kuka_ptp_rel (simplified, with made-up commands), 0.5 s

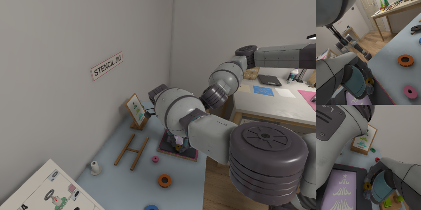R joints 84 55 -83 119 32 -92 102, 651 -255 50, -1 0 -100, 81 -59 -1, 18, tips 19 37 153, 34 76 154, 8 74 154. L joints 100 1 -97 59 106 -108 -142, 673 -104 52, -1 0 -100, 92 -40 -1, 18, tips 21 -35 153, 35 -74 155, 8 -74 154. Torso joints 485. Base. Camera 693 402 625, 13 -81 -57, -99 -16 1

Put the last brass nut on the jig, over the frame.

R: PTP_REL {A1 0.08, A2 0.58, A3 0.04, A4 0.17, A5 0.12, A6 1.24, A7 -1.46}
R: GRIP(21.7)
R: SET_thumb({thumb_x -5.2, thumb_y -27.7, thumb_z 9.0})
R: SET_index({index_x 3.5, index_y 18.2, index_z 6.2})
R: SET_middle({middle_x 0.2, middle_y 12.8, middle_z 4.6})
L: PTP_REL {A1 -0.20, A2 0.18, A3 0.47, A4 0.18, A5 0.31, A6 0.43, A7 1.48}
L: GRIP(22.3)
L: SET_thumb({thumb_x -4.8, thumb_y 31.9, thumb_z 10.9})
L: SET_index({index_x 3.8, index_y -20.0, index_z 7.2})
L: SET_middle({middle_x 0.2, middle_y -13.9, middle_z 5.3})
